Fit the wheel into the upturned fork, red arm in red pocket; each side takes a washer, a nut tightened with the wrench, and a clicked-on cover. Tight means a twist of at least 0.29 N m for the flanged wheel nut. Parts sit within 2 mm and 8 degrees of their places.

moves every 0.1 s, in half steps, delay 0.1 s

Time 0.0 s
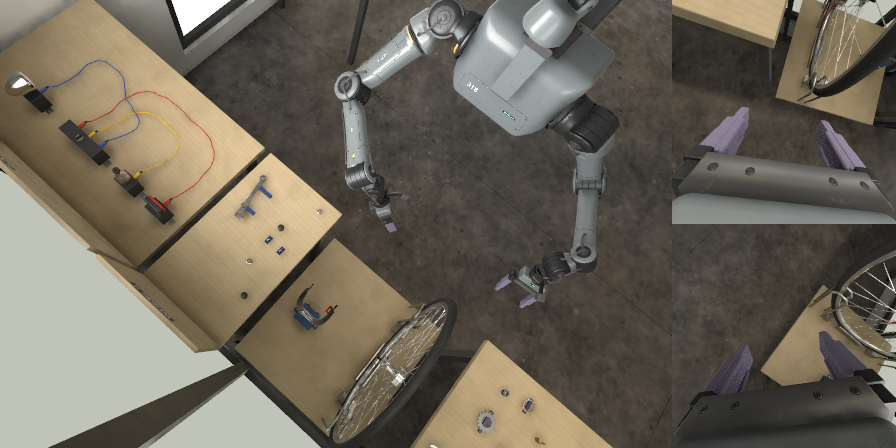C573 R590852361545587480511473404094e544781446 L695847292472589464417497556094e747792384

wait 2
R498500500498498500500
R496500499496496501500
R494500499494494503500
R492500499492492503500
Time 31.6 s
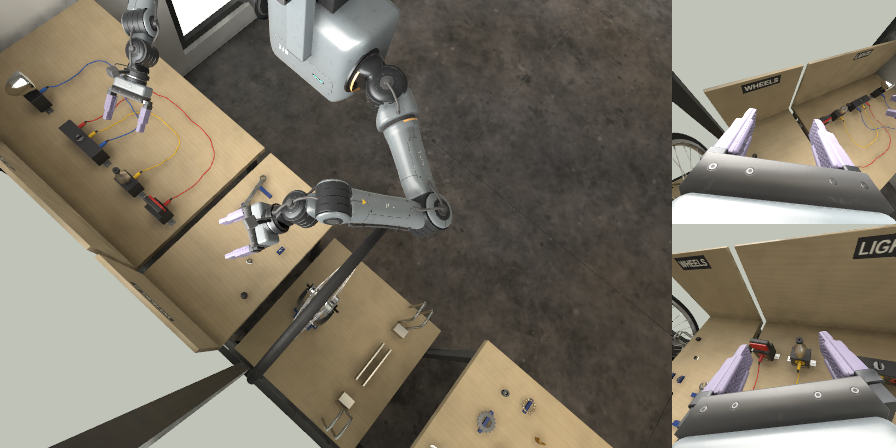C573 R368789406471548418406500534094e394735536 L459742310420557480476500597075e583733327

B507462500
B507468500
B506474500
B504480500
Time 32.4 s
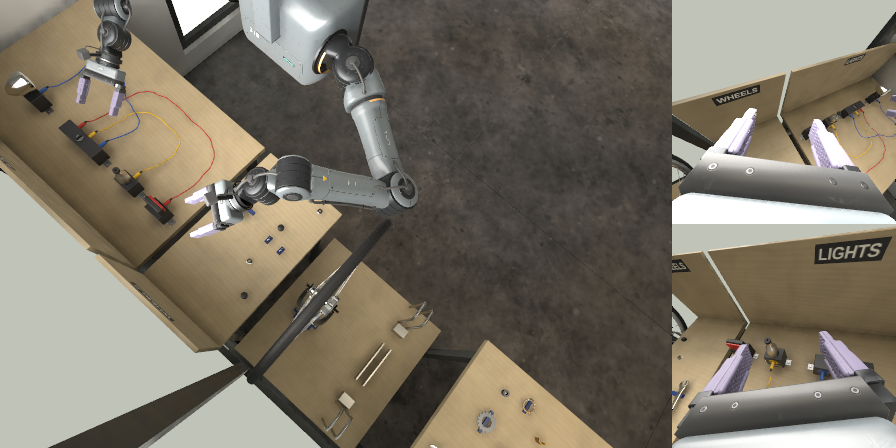C573 R349789417471548418406500534094e373735548 L440742321420557480476500597075e562733339

hold
hold
hold
hold
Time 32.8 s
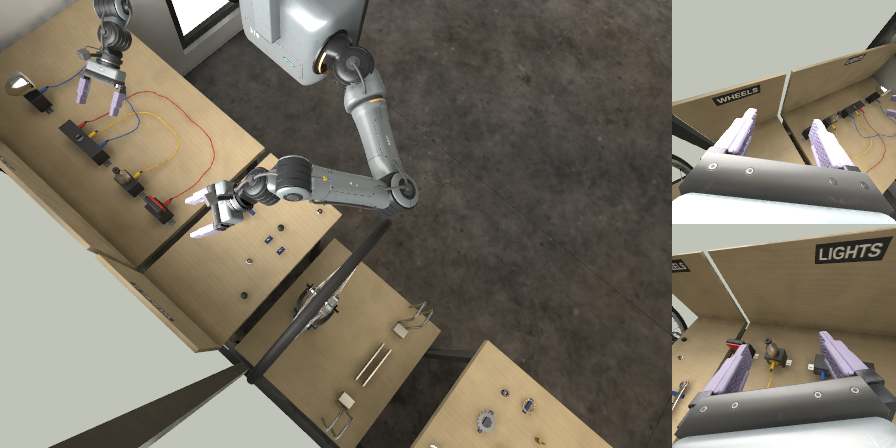C573 R350789417471548418406500534094e373735548 L440742321420557480476500597075e562733339

hold
L506522497506488499460
L509546494514476498460
L515568491521464494460
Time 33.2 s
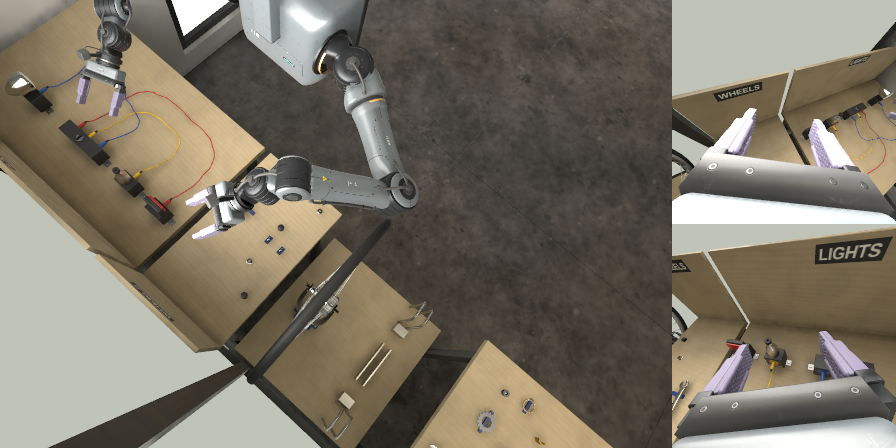C573 R350789417471548418406500534094e373735548 L441745320422558477470497595075e562733339

L519584491527456493500
L521592490529452493460
L523598490531448493500
L523598490531448493500
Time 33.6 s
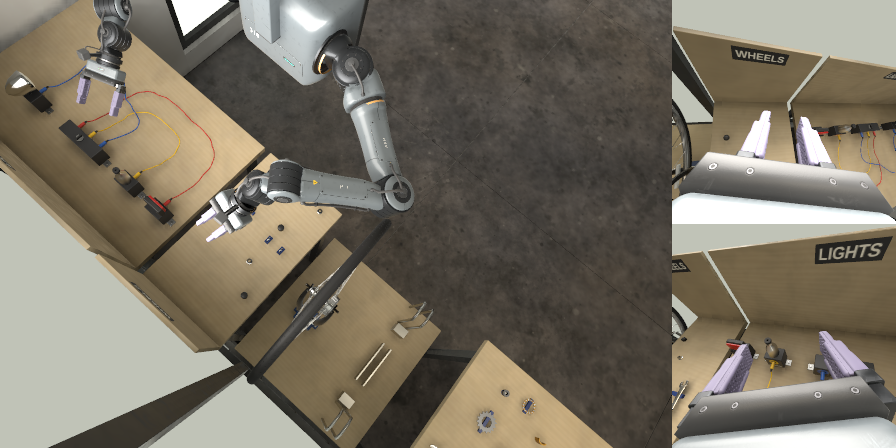C573 R350789417471548418406500534094e373735548 L445764318435568466440481577035e561737339

L523598494531448493500
L526598500531448491500e470504493
L531596505531448491500e476482490
L536592508531446493500e478476490
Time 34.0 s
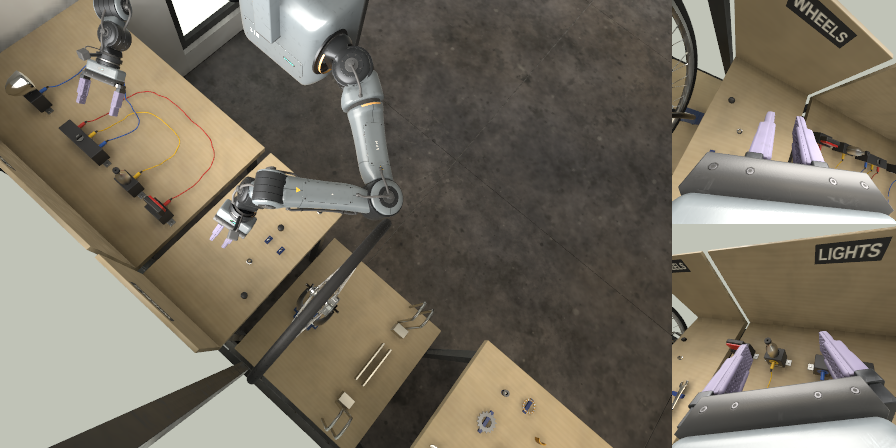C573 R350789417470548418406500534094e373735548 L450786317454580462414471542027e555741338

L539592516531448493500e478480492
L542590521531448493500e479482494
L545590527531448493500e479488495
L548590530531448493500e483496497
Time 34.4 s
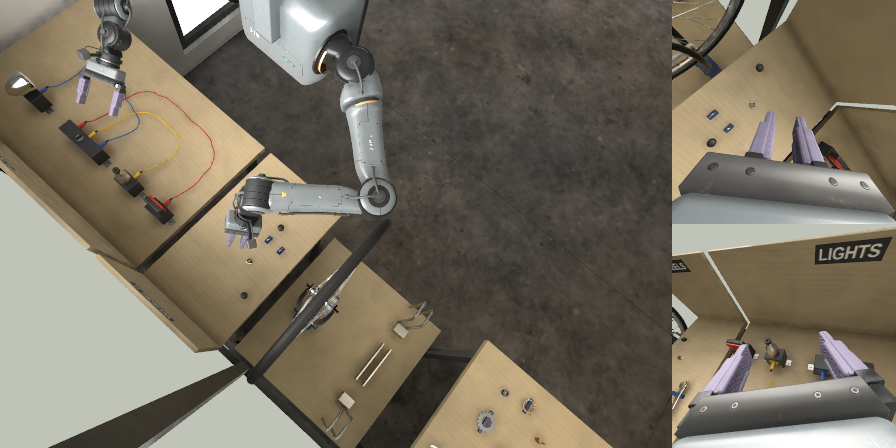C573 R350789417471548418406500534094e373735548 L459806321473591467404471498027e550737337

L551588536531448493500e486502498
L551586540533448492500
L550584542531448493500
L550584542531448493500
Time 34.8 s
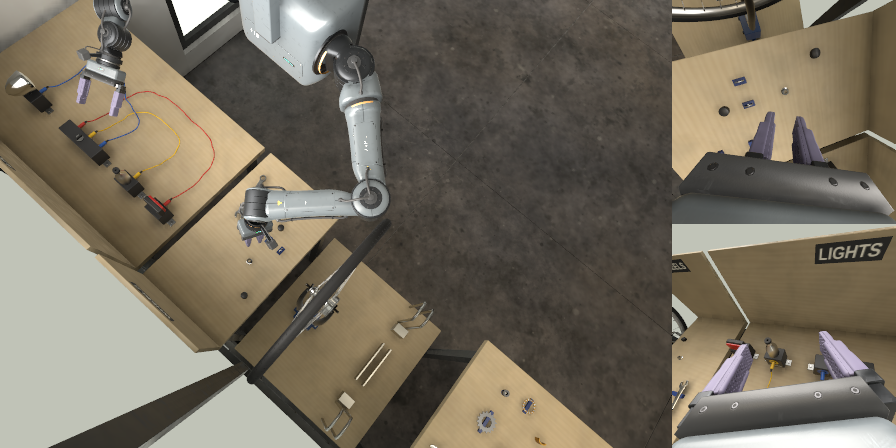C573 R350789417471548418406500534094e373735548 L471825329489598483412483455027e548738336

L547582539529450493500
L538574530523462494500
L526566522516474497500
L512554512508486499500
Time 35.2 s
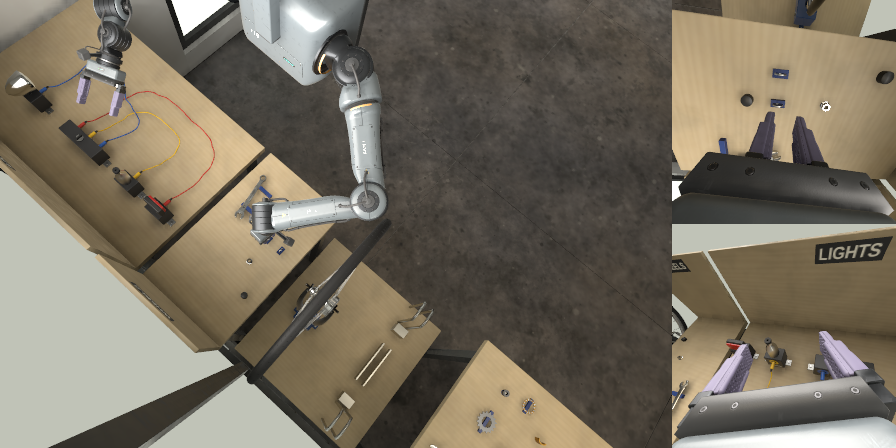C573 R350789417471548418406500534094e373735548 L480843336497600500432498427027e549746338

L505542503
L500528500
L500516498
L500506500
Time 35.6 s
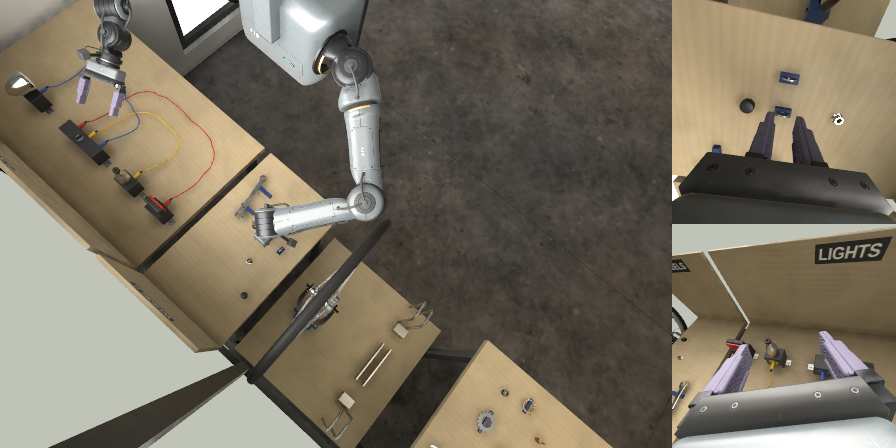C573 R350789417471548418406500534094e373735548 L481851337498600502435500424027e549750340

hold
hold
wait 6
L502500498
hold
